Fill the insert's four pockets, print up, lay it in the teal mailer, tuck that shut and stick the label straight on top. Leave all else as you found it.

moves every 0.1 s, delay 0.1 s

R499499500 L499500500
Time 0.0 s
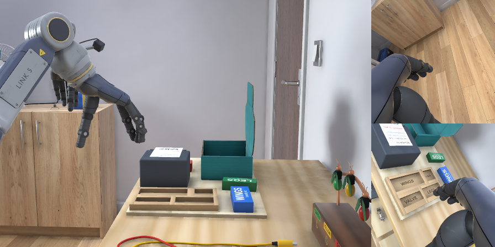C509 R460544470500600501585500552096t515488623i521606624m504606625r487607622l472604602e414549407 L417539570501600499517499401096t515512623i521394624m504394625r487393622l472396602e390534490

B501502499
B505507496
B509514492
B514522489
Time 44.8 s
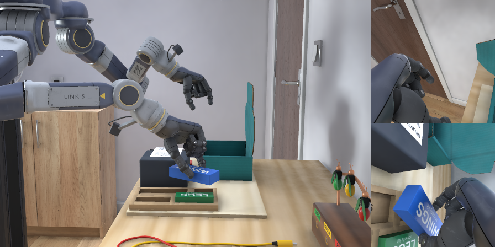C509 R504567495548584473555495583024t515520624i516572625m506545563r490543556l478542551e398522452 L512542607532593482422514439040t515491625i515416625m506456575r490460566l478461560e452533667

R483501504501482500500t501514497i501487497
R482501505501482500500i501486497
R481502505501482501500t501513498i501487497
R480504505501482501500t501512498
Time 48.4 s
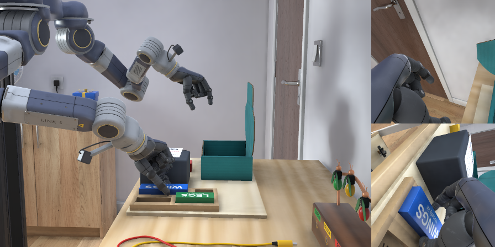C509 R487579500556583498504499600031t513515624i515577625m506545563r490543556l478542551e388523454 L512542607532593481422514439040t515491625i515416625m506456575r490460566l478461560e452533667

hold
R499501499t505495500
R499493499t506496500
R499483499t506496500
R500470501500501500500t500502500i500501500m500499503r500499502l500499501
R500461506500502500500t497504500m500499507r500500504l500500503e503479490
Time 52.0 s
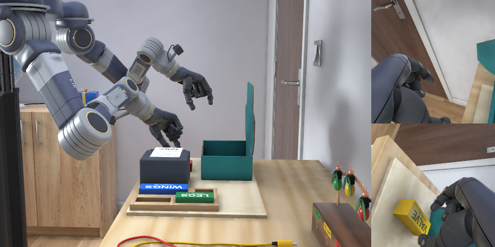C509 R491574579553582477540500592023t515520624i515573625m506543574r490541565l479539559e442546491 L512542608532593481422514439040t515491625i515416625m506456575r490460566l478461560e452533667

R499509500i500503501r500500501l500500501
hold
hold
Rt500504500i500496500
Rt500505500i500494500
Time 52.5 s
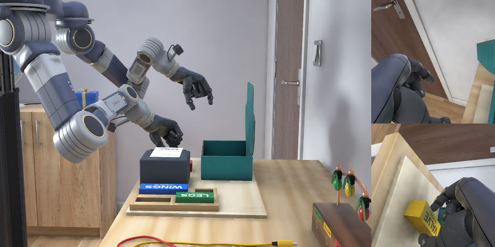C509 R491578579553582477540500592025t515519624i515575626m506543574r490540566l479539560e440547491 L512542608532593481422514439040t515491625i515416625m506456575r490460566l478461560e452533667

Rt500505500i500494500
Rt500504500i500494500
Rt500504500i500495500
hold
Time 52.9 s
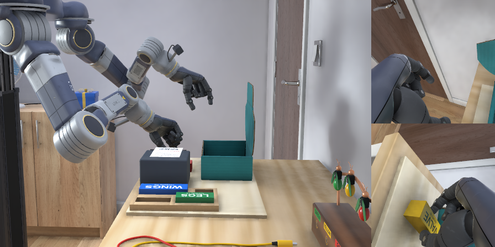C509 R491578579553582477540500592016t515525624i515568626m507543574r490540566l479539560e440547491 L512542607532593481422514439040t515491625i515416625m506456575r490460566l478461560e452533667

Rt500501500i500496499
R499500499t500508498i501490497m500500498r500500498l500500498
Rt501514496i502485495m500500497r500500497
Rt501516496i502485496m500500497r500500497l501500497
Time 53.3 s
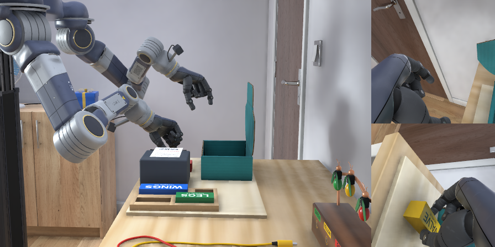C509 R491578579553582477540500592013t515526624i515565625m507543573r490540565l479539559e440547491 L512542608532593481422514439040t515491625i515416625m506456575r490460566l478461560e452533667

Rt501517495i502484495m500500497r500500497
Rm500500497r500500497l501501497
Rt502515496m500500497r500500497
R499497499t501514496i502485495m500500497r500500497l500500498
R498488497i502486496m500500497r500501497l500500498
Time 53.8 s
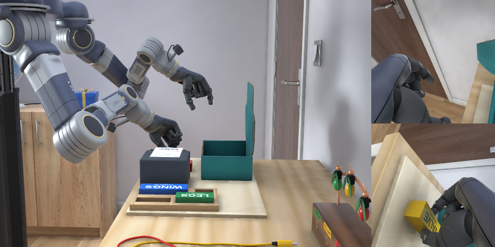C509 R491578579553582477540500592012t515527624i515564625m507544569r490540561l479540555e440547491 L512542607532593481422514439040t515491625i515416625m506456575r490460566l478461560e452533667

R498477492500499500500t501513496m500500497l500500498
R497467481499498500500i502487496m500500497r500501498l500501498e508485484
R496460471498497500500m500500497r500501498
R495459464498496499500t501514497i502486496m500501498l500501499
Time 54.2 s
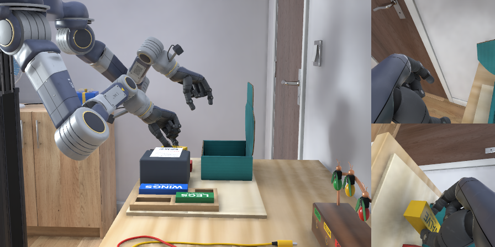C509 R490567573553582478538501593012t515527624i515564625m507544565r490541557l479540552e443541484 L513542608532593481422514439040t515491625i515416625m506456575r490460566l478461560e452533667

R494463460498495499500t501515496i502485495r499501499l500501499
R493470455498495500500t501516496r499501499
R493478450498495500500e467473454
R493487447498494499500t501515496
